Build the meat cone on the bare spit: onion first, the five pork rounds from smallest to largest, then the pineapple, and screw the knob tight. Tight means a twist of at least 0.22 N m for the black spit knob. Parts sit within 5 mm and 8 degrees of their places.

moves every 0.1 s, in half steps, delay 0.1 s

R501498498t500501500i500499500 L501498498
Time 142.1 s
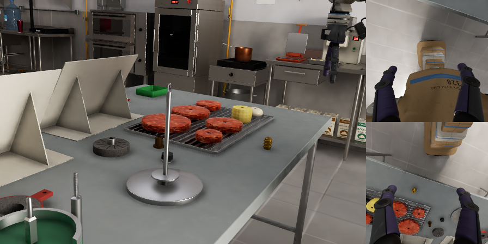C516 R614535524500600500476500403126t500426646i500574647e669476531 L618531455500600500524500597126t500575646i500426647e648475407

R500500500499494502500t500512500i500488500 L500498497
R496502502499486504500e506498512 L496500499502502501500
R490504507500470507500t500510499i500490499 L486500499505504504500
R482508514499454512500t500507499i500491499 L476502499508506506500
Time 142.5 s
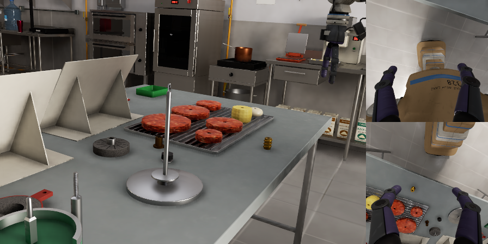C516 R613536524498600499484499401109t500437646i500562647e670476532 L617531455500600501525499597126t500575646i500426647e648475407

R474510518499442514500t500506500i500496500 L464502498510508507500
R471512518502436517500t500501501 L452504497510510510500
R473512520504436518500t500504502i500485501e500510547 L447504498512512511500
R473510520504436518500t500501500i500498500e492518551 L445504496513512512500
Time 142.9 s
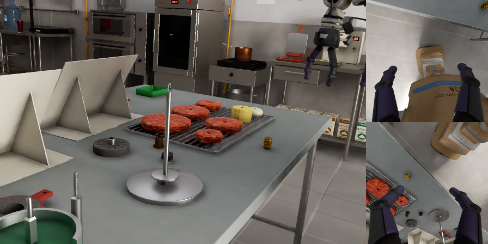C516 R606539529489599497528500404098t500442647i500557647e671477541 L608532455494600508532494595126t500575646i500426647e641476402

R473510520506436519500t500503500i500494500e490522550 L442504497515512514500
R472512521510434520500t500500499i500506499e491522548 L439504494514514515500
R472512521513436520500e492522544 L440504493514514515500
R473512520513436520500e493524542 L442504491514512515500
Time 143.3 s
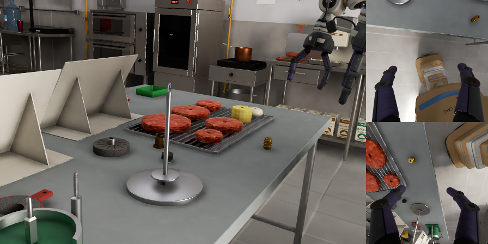C516 R599542533477597494570512430091t500445647i500552647e670481551 L594534455486597519542489590126t500575646i500426647e633478394

R472510521514436521500e498524539 L441506488514512515500
R473510522516438522500e497524538 L442504487512512517500
R475510524517440520500e496528539 L444504485511512516500
R475510524519440522500e495526536 L444502485511512516500
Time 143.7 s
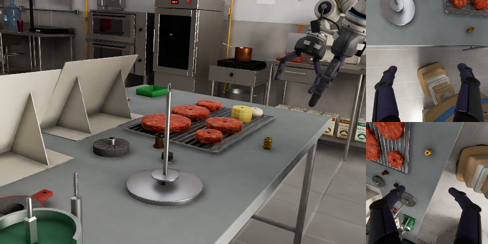C516 R592545538466594490591530472094t500445646i500555646e670486560 L580535453478593529552486584126t500575646i500426647e626481386

R473510522522440524500e496528535 L442504484512512517500
R473510522525440524500e498528533 L442504484512512517500
R473510522525440524500 L443504482512510517500
R474510525526442525500 L443504479511510518500
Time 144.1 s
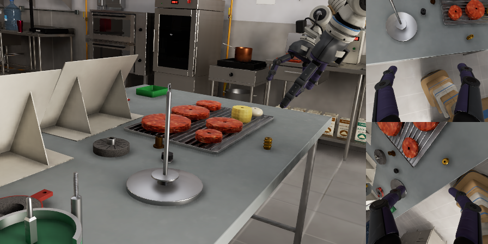C516 R586547544456589488586546521094t500445646i500555646e669492568 L567536450470587539561485578126t500575646i500426647e621485378

R475510526528444523500e498528529 L445504476510510517500
R476510525529444524500e500528527 L445502476510510517500
R474510525531444526500 L444504475511510518500
R474510525532446527500 L444504475510510520500
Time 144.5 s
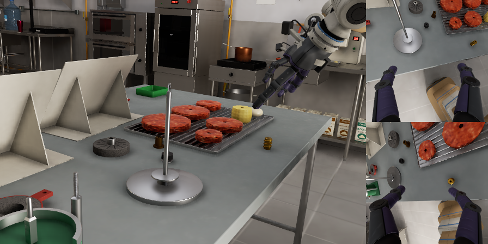C516 R579550550446583485558550564094t500445646i500555646e670497574 L554538446463580548569488572126t500575646i500426647e617490371

R475508526535448526500e501530526 L446504475510510520500
R475508526537448528500 L445504473510510520500
R475510526537450528500 L445504473508508519500
R475510526538450529500 L448504476510508517500
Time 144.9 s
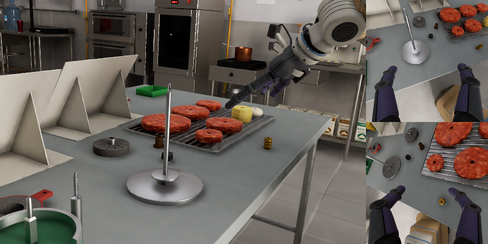C516 R573553555437576482518537591094t500445646i500555646e671503579 L541539441457570557575494566126t500575646i500426647e614497363

R475508526540452527500e498532519 L457502478508508516500
R478508523538458526500 L467500480505506514500
R483506520530468523500 L478500486504504511500
R489502514522478517500 L487498490
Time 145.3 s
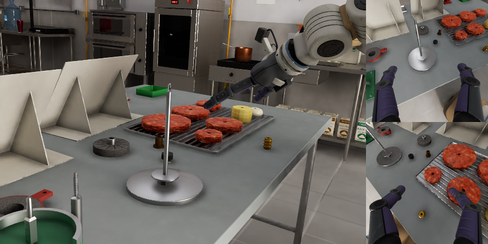C516 R567555561429568480481509598094t500445646i500555646e672508583 L531540436453563562579499561126t500575646i500426647e611502360

R497498508511488508500 L495498494502500504500
R500498503
R501498498502498501500
hold
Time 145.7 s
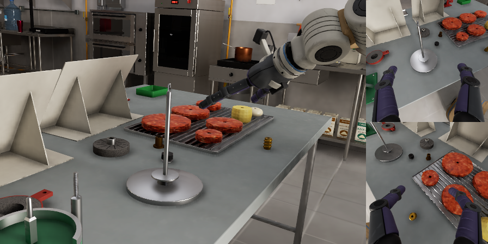C516 R565555563427566479473500596094t500445646i500555646e673510585 L530540435451561563579500561126t500575646i500426647e611504358

hold
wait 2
R504496498 L504494498
R507494498
hold
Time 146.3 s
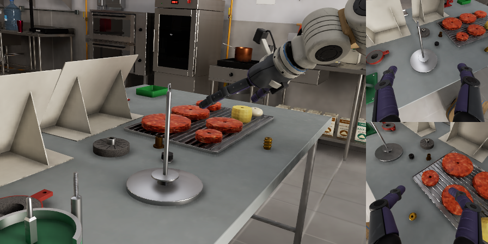C516 R565555562427566479473500596094t500445646i500555646e673510585 L530539435451561563579500561126t500575646i500426647e611504358

hold
hold
R501492498 L503494500
R501480498e490498503 L503480500e496486505
R503464500e488490506 L504462498e495474504
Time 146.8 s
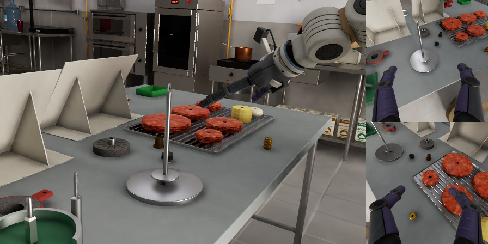C516 R566554562427566479472500596094t500445646i500555646e673510585 L530539435451561563579500561126t500575646i500426647e611503358

R504452498e488480503 L506450499e492468504
R504446498e487476500 L504446498e493466510
R501450498e488474499 L501452498e493466510
R501458498e488474499 L501460498e492468507
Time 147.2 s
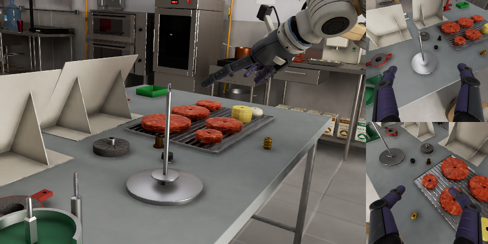C516 R566544562427565479473500596094t500445646i500555646e672506586 L530528435451560563579500561126t500575646i500426647e611496358

R501456498e490470500 L503458500e494466505
R503454500e488472499 L503456500e492466507
R503462500e487478500 L503462500e492470507
R501474498e489484502 L501472498e490476503
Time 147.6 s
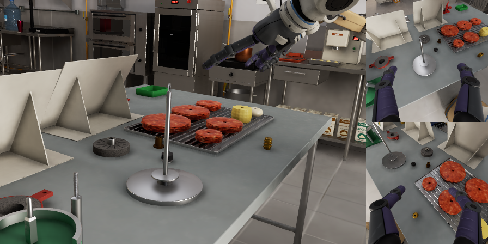C516 R566535562427565479473500596094t500445646i500555646e670500586 L530519436451561563579500561126t500575646i500426647e610489359

Re489498502 Le490494503
hold
R503498500
hold
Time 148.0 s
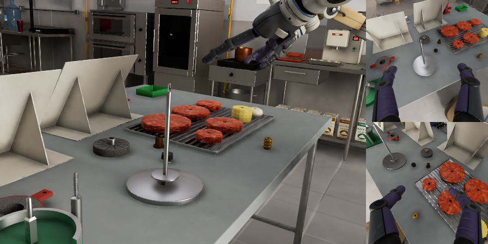C516 R565533562427566479473500596094t500445646i500555646e669499587 L530517435451561563579500561126t500575646i500426647e609486358

hold
B501500499
L503498500 B504501495
R501498498 B508503488
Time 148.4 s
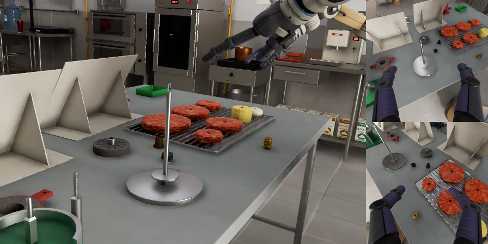C516 R566533563427565480473500596094t500445646i500555646e669498587 L530517436452561563579500561126t500575646i500426647e609486359

B514505481
B519506474
B524507467
B529508461
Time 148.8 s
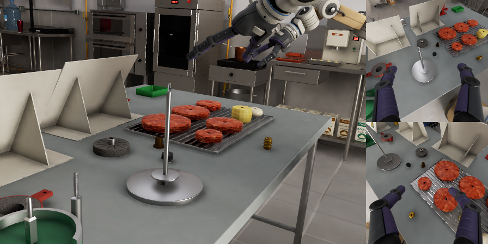C516 R566533570426566485479500598094t500445646i500555646e670498587 L521517446456561566583500555126t500575646i500426647e597486363

B533509456
B536510451
B539511446
B541512444
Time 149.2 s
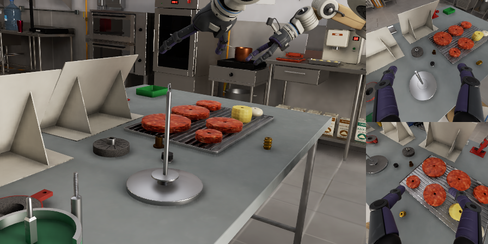C516 R568533587425565495493500600094t500445646i500555646e674499589 L506517470466561572590500543126t500575646i500426647e571486376

B542512443
B544512441
B543512442
B544512441
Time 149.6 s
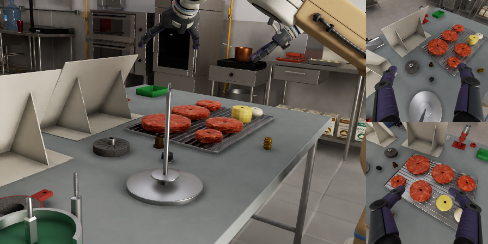C516 R573533606425566508511500599094t500445646i500555646e678499589 L492517502479561577596500527126t500575646i500426647e541486397

B542511443
B539511447
B536510452
B532509457
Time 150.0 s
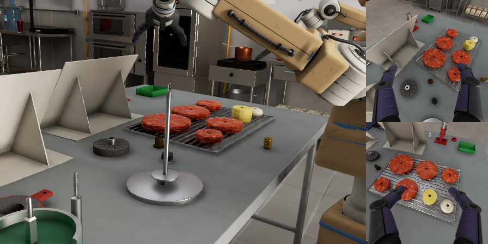C516 R582533623427566521527500596094t500445646i500555646e683498589 L484517534492561579599500510126t500575646i500426647e514486424

B528508461
B524507467
B519506475
B513504482
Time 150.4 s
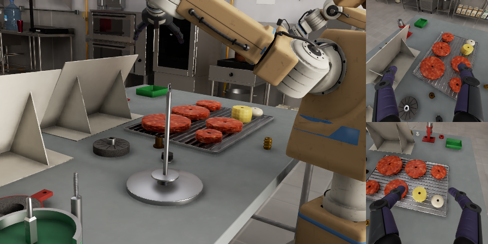C516 R589533634430565529538500593094t500445646i500555646e686498589 L483517556501561579600500499126t500575646i500426647e498486445

B508502489
hold
hold
hold
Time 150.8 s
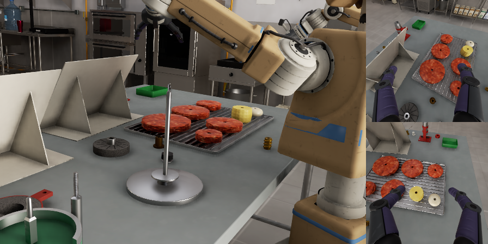C516 R591533636431565531540500592094t500445646i500555646e687498589 L483517561503561579600500496126t500575646i500426647e494486451

hold
R499508504
R500520510
R499538522
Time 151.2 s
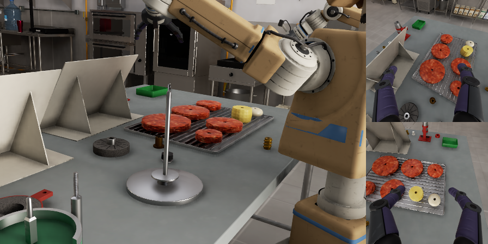C516 R591534637431566530540500592094t500445646i500555646e687499589 L483517561503561579600500496126t500575646i500426647e494486452

R498554533
R497570538e482526511
R498576536e481518508
R498584529e481520508
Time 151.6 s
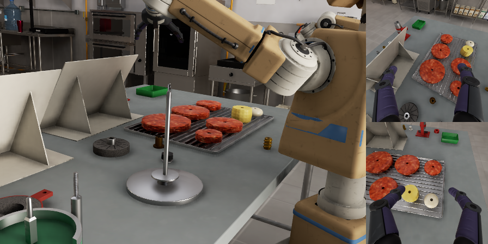C516 R590550646431566530540500592094t500445646i500555646e684504591 L483517561503561579600500496126t500575646i500426647e494486452

R499588522e483530510
R499590514e480534510
R499590512e478534509
R500584507e478540509
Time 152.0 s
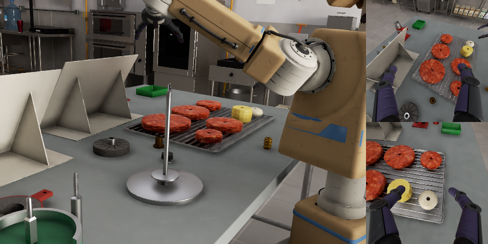C516 R589568650431566530540500592094t500445646i500555646e681509593 L483517561503561579600500496126t500575646i500426647e494486451

R499576504e480538507
R500554500e478528503
R501532498500500500500
R502512497
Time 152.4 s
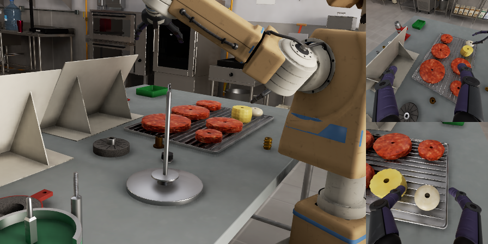C516 R589583651431566530540500592094t500445646i500555646e678516594 L483517561503561579600500496126t500575646i500426647e494486451

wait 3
R501496498
hold
R500504497
R500512497
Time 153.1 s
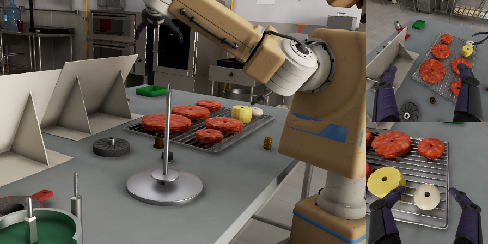C516 R589584651431566530540500592094t500445646i500555646e677517594 L483517561503561579600500496126t500575646i500426647e494486451

R501524498502498501500
R501534498
R501536498
R500534497
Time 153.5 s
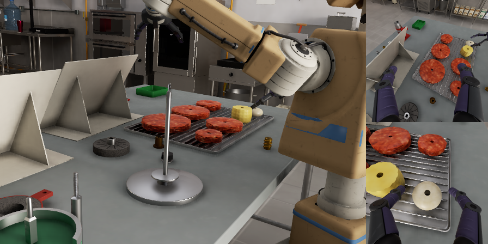C516 R589590652431566530539500592094t500445646i500555646e676520594 L483517561503561579600500496126t500575646i500426647e494486451

R501526498
R501516496
hold
R501498498
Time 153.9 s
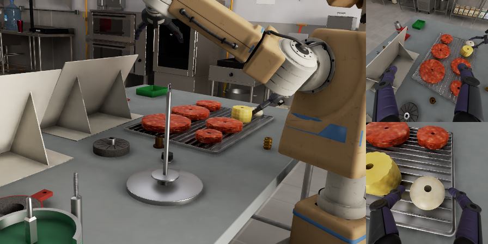C516 R589597651430565530539500592094t500445646i500555646e674524594 L483517561503561579600500496126t500575646i500426647e494486451

hold
hold
Rt500508500i500493500
Rt500514500i500487500
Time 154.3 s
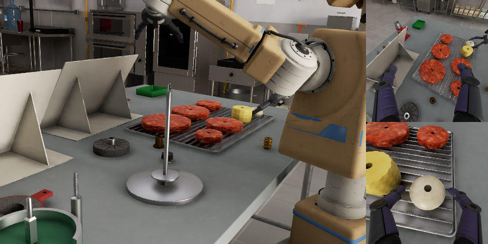C516 R589597652430565530539500592091t500446646i500554646e674524594 L483517561503561579600500496126t500575646i500426647e494486451

Ri500487500
Rt500506500i500487500
Rt500495500i500499500
Rt500503500i500483499
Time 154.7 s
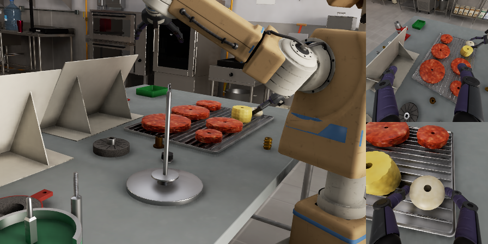C516 R589597652430565530539500592071t500456646i500543647e674524594 L483517561503561579600500496126t500575646i500426647e494486451

Rt500518498i500467493
Rt500529495i500456486
Rt500530494i500459486
Rt500535491i500455483
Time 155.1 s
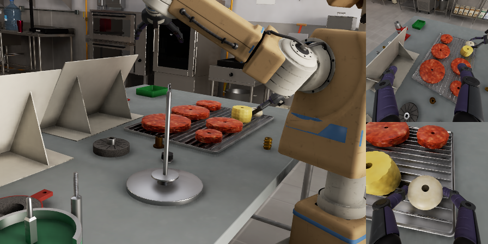C516 R589597652430565530539500592067t500455646i500538646e674524594 L483517561503561579600500496126t500575646i500426647e494486451

R501494496t500535492
R501486496t500534492i500454483
R501474498
R498454496
R493434492
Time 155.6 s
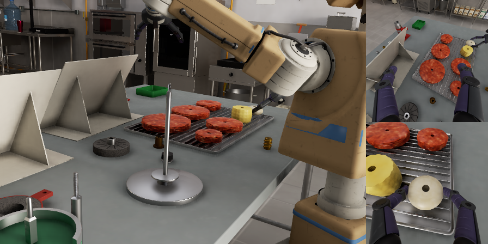C516 R589593652430565530539500592067t500455646i500538646e675523594 L483517561503561579600500496126t500575646i500426647e494486451

R486416489500496500500
R479404484500494500500
R471398478498492499500
R466400475498492499500
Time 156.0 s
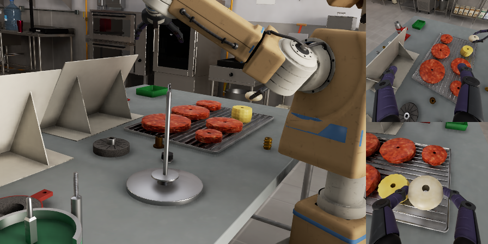C516 R585575649430565528537500593067t500455646i500538646e677514594 L483517561503561579600500496126t500575646i500426647e494486451

R463404472500492500500e474446491
R463404470500492500500
R460404467500492500500
R458410463500492500500
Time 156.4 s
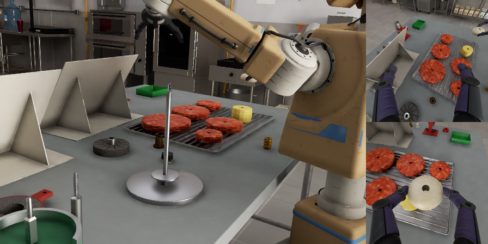C516 R577555643428565523531500595067t500455646i500538646e673501592 L483517561503561579600500496126t500575646i500426647e494486451

R454410461500490500500
R454416458500490500500
R450418453500492500500
R447426448500492500500
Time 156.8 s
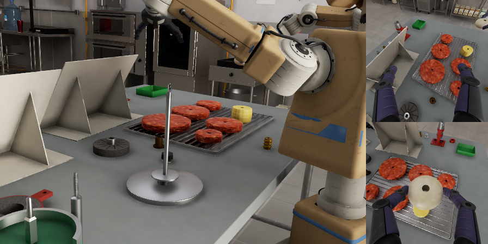C516 R567536635427565518524500597067t500455646i500538646e666492588 L483517561503561579600500496126t500575646i500426647e494486451

R443436439500492500500
R443450437500492500500
R440460430500490500500
R443472427500490500500
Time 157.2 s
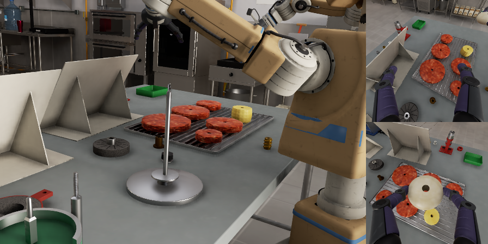C516 R554524622426566514518500598067t500455646i500538646e657484583 L482517561503561579600500496126t500575646i500426647e494486451

R452484434500494503500
R459494442500494503500
R473498460
R486498475500498500500
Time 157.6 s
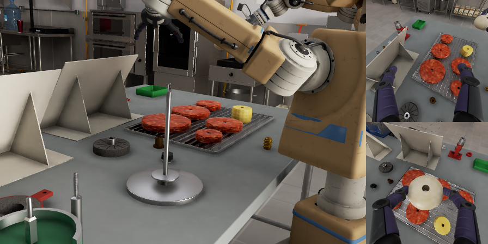C516 R543522608425565510513500599067t500455646i500538646e649482580 L482517561503561579600500496126t500575646i500426647e494486451

R497498488500498500500
hold
hold
hold
hold
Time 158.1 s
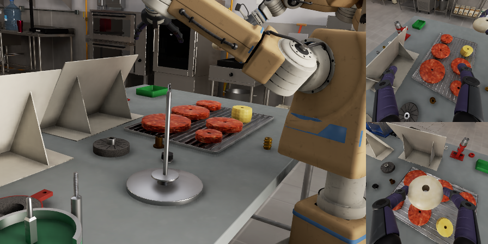C516 R541522606425565509512500599067t500455646i500538646e648482579 L482517561503561579600500496126t500575646i500426647e494486451

hold
R506496502
hold
hold
hold
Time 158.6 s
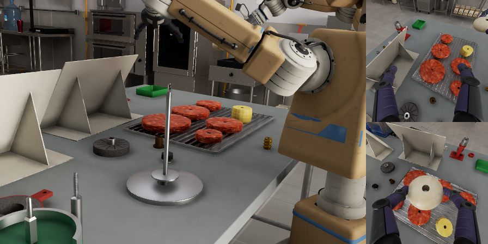C516 R541522607425565509512500599067t500455646i500538646e648482579 L482517561503561579600500496126t500575646i500426647e494486451

B499501502
B496505511
B490510522
B484514534
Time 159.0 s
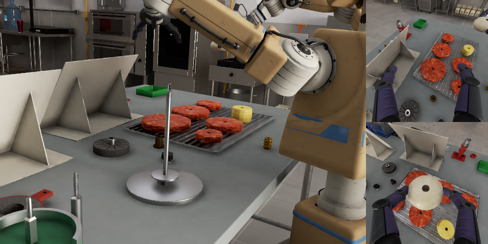C516 R538522604425565507510500600067t500455646i500538646e646482578 L480517557501561579600500499126t500575646i500426647e494486448

B479519545
B475523555
B471525563
B467528569
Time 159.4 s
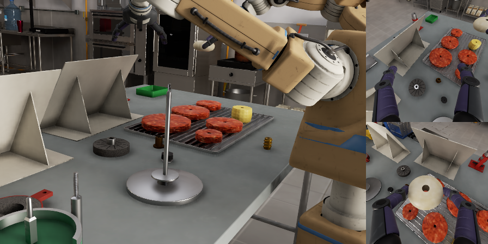C516 R519522577424565496495500600067t500455646i500538646e632481569 L469517522489561579599500513126t500575646i500426647e498486420

B465530574
B464531576
B464531576
B464531576
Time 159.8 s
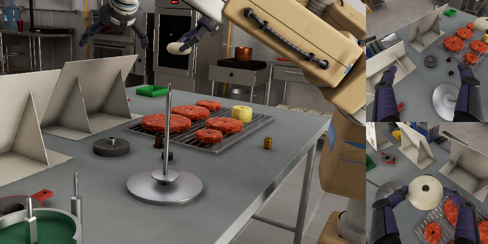C516 R498522532427566479473500596067t500455646i500538646e610481551 L461517467472561574594500535126t500575646i500426647e512486376

B467529571
L505496504 B469526566
B472524560
B476521551
